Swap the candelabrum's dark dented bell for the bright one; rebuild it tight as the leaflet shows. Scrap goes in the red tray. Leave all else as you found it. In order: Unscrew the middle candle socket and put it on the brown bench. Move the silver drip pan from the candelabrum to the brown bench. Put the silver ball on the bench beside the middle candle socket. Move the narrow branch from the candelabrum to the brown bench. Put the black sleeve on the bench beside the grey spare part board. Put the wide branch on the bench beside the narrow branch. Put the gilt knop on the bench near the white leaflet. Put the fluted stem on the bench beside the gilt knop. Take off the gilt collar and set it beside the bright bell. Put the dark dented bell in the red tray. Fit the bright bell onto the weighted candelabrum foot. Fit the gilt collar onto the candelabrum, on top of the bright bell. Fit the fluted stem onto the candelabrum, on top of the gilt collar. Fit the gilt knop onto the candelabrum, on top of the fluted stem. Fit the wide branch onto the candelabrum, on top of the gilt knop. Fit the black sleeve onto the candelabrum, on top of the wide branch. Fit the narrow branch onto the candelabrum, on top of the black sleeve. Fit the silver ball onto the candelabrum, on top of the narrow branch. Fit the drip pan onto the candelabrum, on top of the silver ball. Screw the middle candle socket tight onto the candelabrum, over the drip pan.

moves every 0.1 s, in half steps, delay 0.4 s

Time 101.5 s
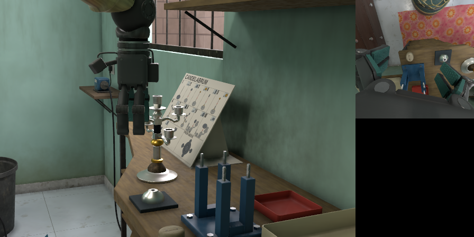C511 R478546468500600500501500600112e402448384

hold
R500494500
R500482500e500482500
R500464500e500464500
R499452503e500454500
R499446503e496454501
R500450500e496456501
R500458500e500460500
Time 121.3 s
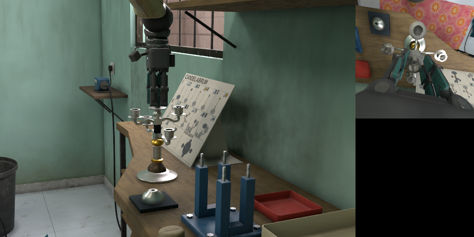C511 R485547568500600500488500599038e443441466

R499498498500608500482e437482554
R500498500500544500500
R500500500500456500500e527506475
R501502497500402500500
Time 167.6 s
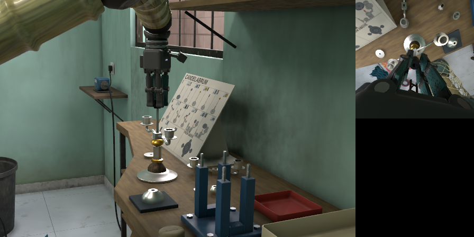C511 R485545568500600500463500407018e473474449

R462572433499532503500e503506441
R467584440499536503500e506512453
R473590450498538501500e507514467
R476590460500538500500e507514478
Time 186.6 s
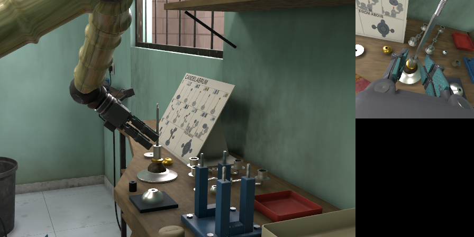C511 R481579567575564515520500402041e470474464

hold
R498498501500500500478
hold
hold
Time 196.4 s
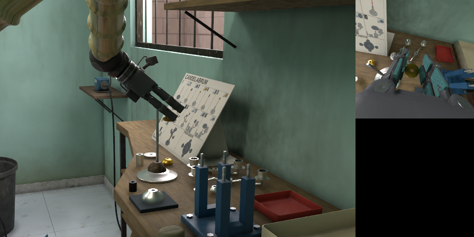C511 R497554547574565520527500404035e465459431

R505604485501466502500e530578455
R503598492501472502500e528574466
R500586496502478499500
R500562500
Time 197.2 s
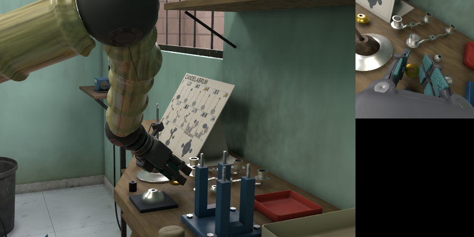C511 R501595539558564550566500425035e479489411

R500500500
R500500500500500500518
hold
hold
hold
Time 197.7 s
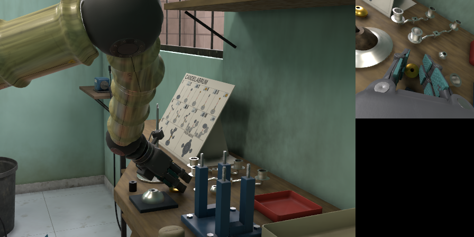C511 R501599539557564551566500425035e480493412

R497498499
R492492495
R484482487
R469466475
R456452469500502500500e480470463
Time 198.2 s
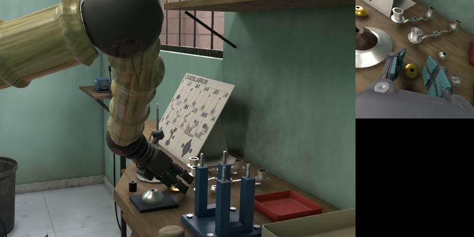C511 R501599539557564551566500425053e480493412

R445448489500510500500
R437448520500518500514
R432454553500528500500
R432460575498536501522e503460649
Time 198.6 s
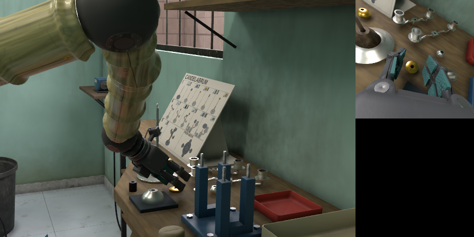C511 R496594535557564551566500425053e477489406

R440468589498540501500e499470673
R452480593500542500500e493482674
R468498596500538500500e490502666
R489514590499530498500e491518640
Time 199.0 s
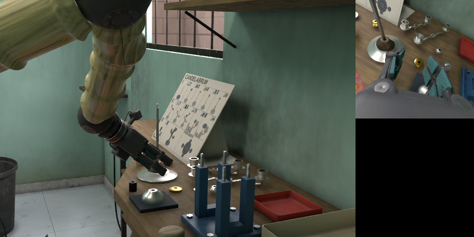C511 R483583540564564542554500416073e476480425

R511524562499520498500e497526593
R523526532500512500500
R519516510502506499500
hold
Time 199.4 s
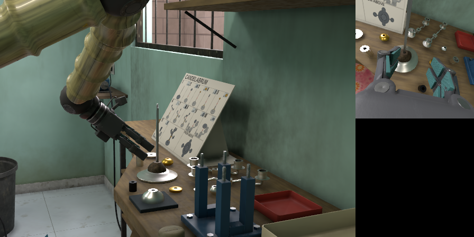C511 R474581559573565521528500404075e474479458

hold
hold
R511508500
R523518504
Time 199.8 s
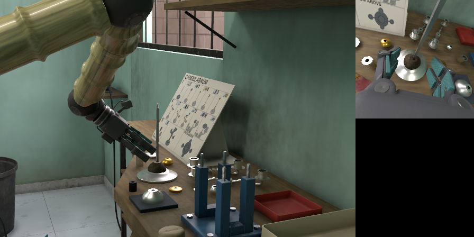C511 R477585566575564515520500402075e474483464

R534530506e511526500
R540536509e513532500
R536532506e509524501
R526522505e506516500
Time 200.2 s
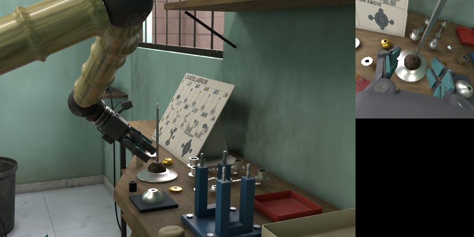C511 R479586566575564515520500402075e474484465

R512510504
R503504501
hold
R500498500500500500477
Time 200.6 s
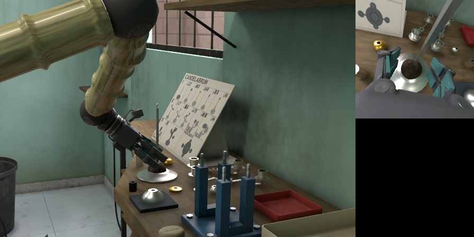C511 R486592567575564515520500402075e476488465

R500498500
hold
hold
R500498500
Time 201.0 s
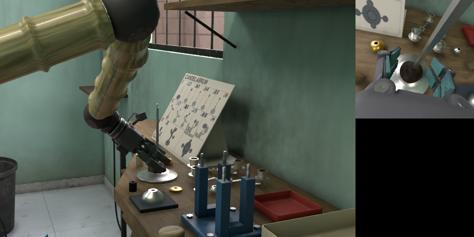C511 R487594568575564515520500402075e477489465

R500482500
R498460501500500500494e493474488
R498432501e490462478
R500414500e485452471
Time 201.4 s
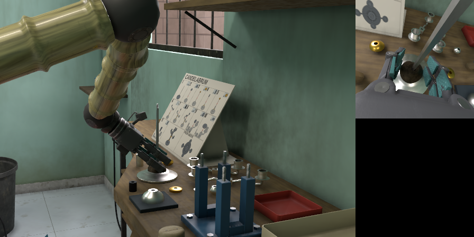C511 R487594568575564515520500402056e477489465

R500406500e482448468
R500406500e481448471
R500404500e479448472
R500404500e479450472
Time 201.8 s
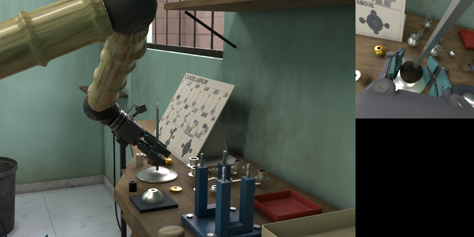C511 R487586568575564515520500402056e475484462

R500406500e477454472
R500406500e477456472
R500410500e478460476
R504420499e481466477
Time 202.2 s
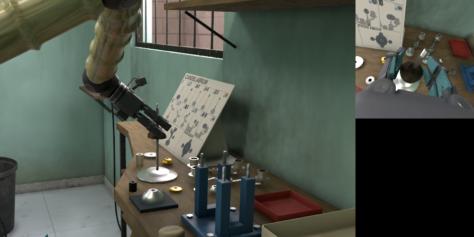C511 R487566568575564515520500402056e471473455

R520446486500504500500e489480472
R540476470500506500500e500496466
R563504453500510500500e510510460
R577520443500512500500e516520458
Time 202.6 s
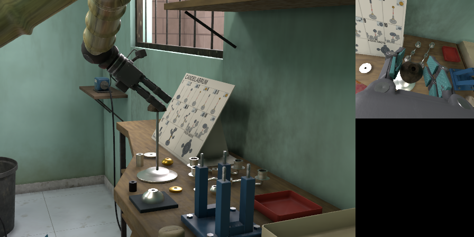C511 R487546568575564515520500402056e467464449

R582528439500514500500e517526459
R581532437499518498500e516526464
R579536438499520498500e517526472
R580538440500520500500e517528477
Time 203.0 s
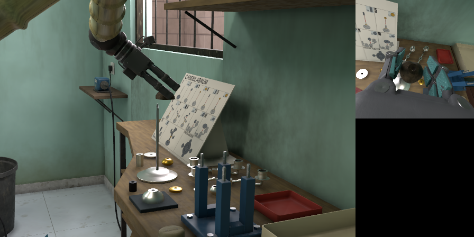C511 R496539562575565512516500401056e466462442

R580540440500520500500e516530479
R578540441499522498500e515530484
R576542441499522498500e517532487
R576544441500522500500e517532489
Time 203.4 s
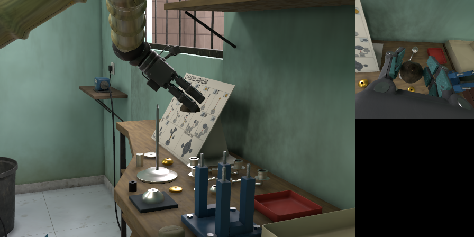C511 R513546549576564503504500400056e470468434

R574546442500522500500e516532492
R574546442500522500500e518536496
R572550443499522498500e518540497
R573552445499520498500e517540500
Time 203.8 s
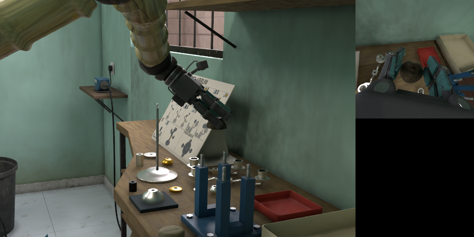C511 R531555537576564491488500401056e474474430

R571554445500520500500e517542500
R568556449500518500500e516540503
R565562450499516498500e517544504
R561566453499514498500e517548504
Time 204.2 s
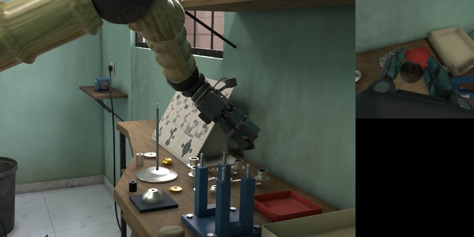C511 R550567523573564476469500405056e479484429

R548570463502512499500e517550504
R533570475502508499500e515544511
R515558490e511536513
R502544499e507526508
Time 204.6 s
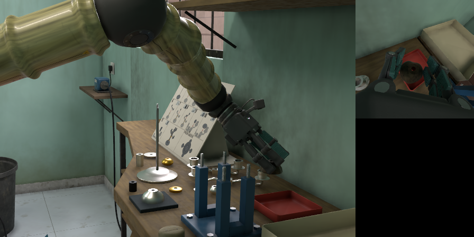C511 R565580512569564467457499410056e482494430

R496534501500500500500e505520509
R498526501e505516507
R499516503
hold
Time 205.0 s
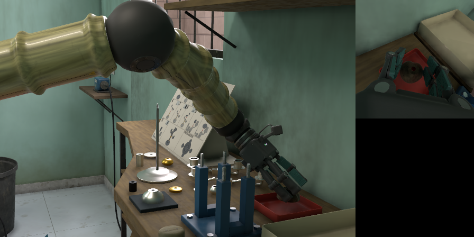C511 R571593507567565464452500412056e484501432

hold
hold
R498500501500500500511
hold
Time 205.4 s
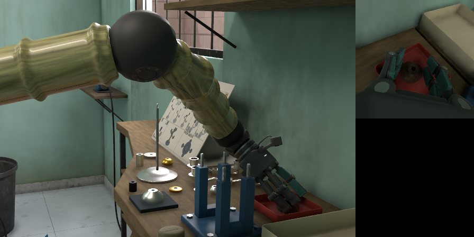C511 R571598507567564463452500412056e485504433

hold
hold
hold
R497486503
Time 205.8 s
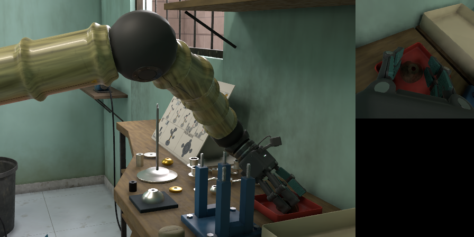C511 R571599507567564463452500412068e485504433

R493472505
R488450507
R482438509e490466491
R464442518500498500500e489466489
R439462525500496500500e491470493
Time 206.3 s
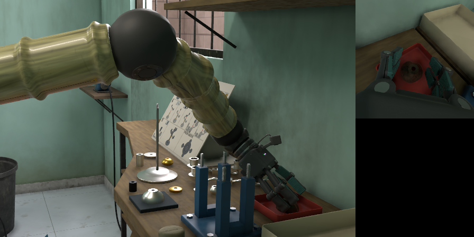C511 R571597507567564464452500412067e485504433

R418476533500494500500e490470495
R405486536500490500503e491472499
R398492534498490501500e492476501
R394498531498488501504e491474504
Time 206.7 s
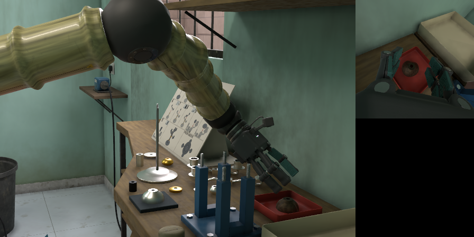C511 R562585511568564465454500411067e483495431

R394502529500488500500e492478501
R392502526500488500500e494482500
R392504519501486502500e493482498
R390506514499486503500e493482503
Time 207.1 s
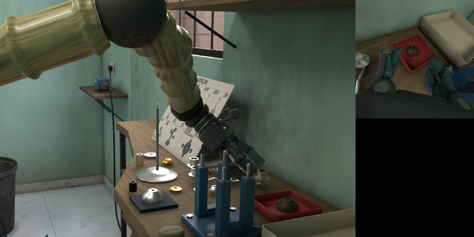C511 R544583517570564469460500408072e481490430

R388506510498486501500e495486504
R389508506500488500503e497488508
R391510500501488502500e495488508
R391510494499488503500e496492512
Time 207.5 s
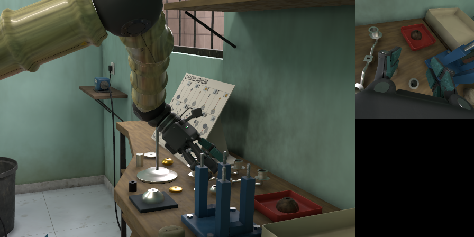C511 R518583521573564478471500404072e479485430

R393510489498490501500e499496513
R399514487500492500500e499498520
R423516488e501502521
R450512491501498502500e501504515
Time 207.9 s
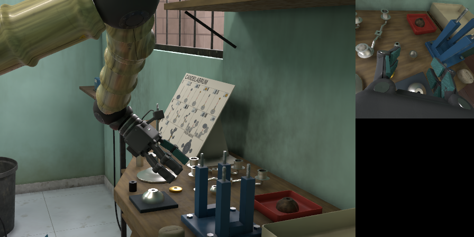C511 R497585521575564485480500402075e478483431

R477508496
hold
hold
hold
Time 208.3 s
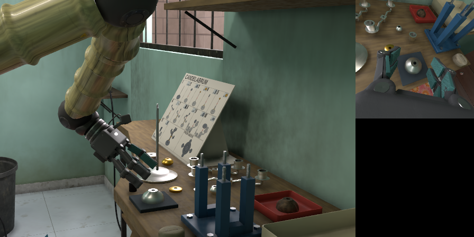C511 R478587518576564489485500401075e478482435

R509508496
R521518494
R535530491
R541536491e510526488
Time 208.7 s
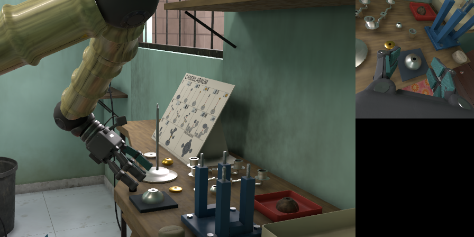C511 R477588518576564489485500401075e478483436

R536532493e510526488
R528524494e507518489
R514510497e502508495
Re500502500
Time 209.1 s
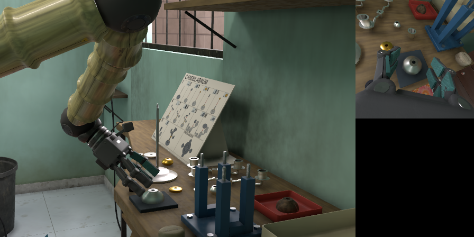C511 R482593516576564489485500401075e479485434

hold
R500500500500500500476
R500500500
hold
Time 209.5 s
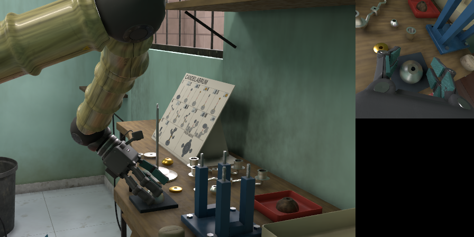C511 R487597515576565489485500401075e480488432

hold
hold
hold
R500498500500500500494
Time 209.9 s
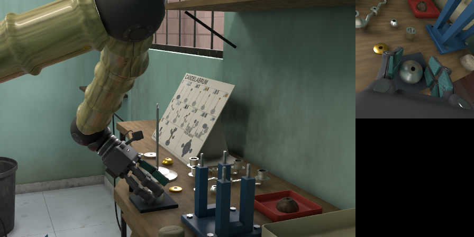C511 R487597515576565489485500401057e480488432

R499486503
R499468503500498500500e491482488
R503438507500496500500e483464477
R508412514500494500500e475448469
R513400529500490500500e471442475
R517402540497488499500e474448482
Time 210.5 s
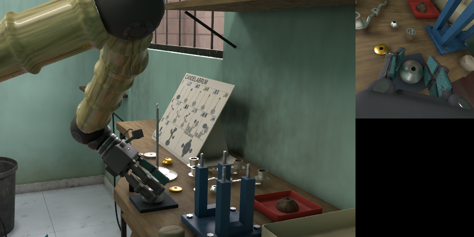C511 R487594516576564489485500401056e479486431

R523408551497488499500e478456491
R524414559500486500500e478460500
R521416567502484499500e479462508
R516420571502484499500e482468515
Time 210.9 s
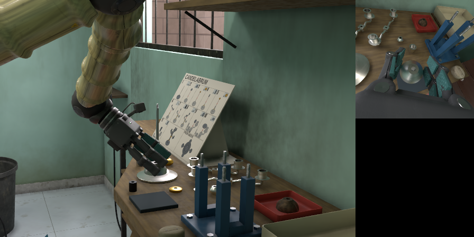C511 R489577520576565493491500400056e475478426

R510426577500484500500e484472525
R505430581500484500500e485476533
R495434588502484499500e486476542
R484440589501484497500e487478550
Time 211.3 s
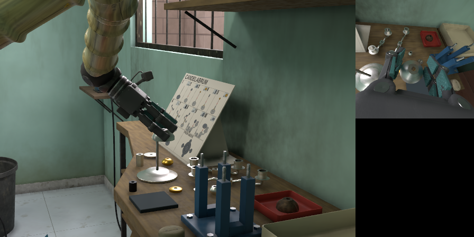C511 R494556535576565502503500400056e470467427

R476452590499486498500e487482561
R470466586500490500500e489488562
R473486566502492499500e492494552
R483504539e498502535
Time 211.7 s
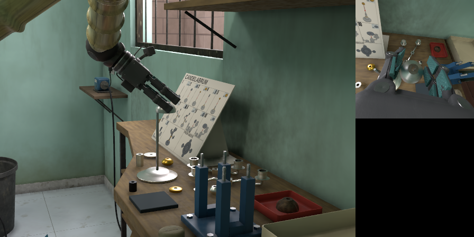C511 R493542554576564511514500401056e466462436

R493510515
hold
hold
hold
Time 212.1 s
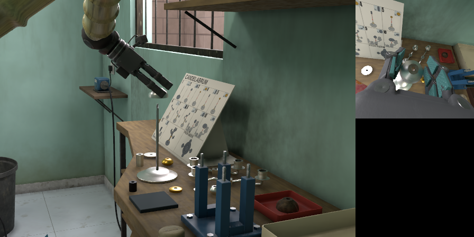C511 R488538567575564515519500402056e464460446

hold
R500510500
R500522500
R500528500
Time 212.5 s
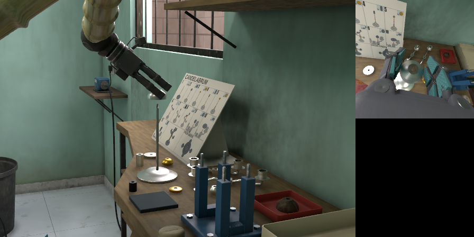C511 R487539568575564515520500402056e465461448

R500528500e510516505
R498528501
R500532500
R500550500e513522512
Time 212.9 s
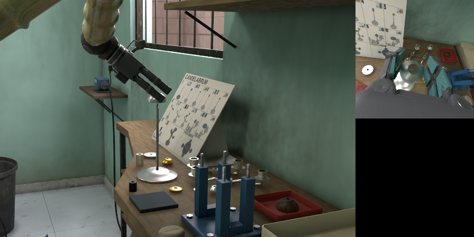C511 R487542568575564515520500402056e465461449

R498568501e518534519
R500586500e522542524
R500594500e521546528
R500596500e522548530
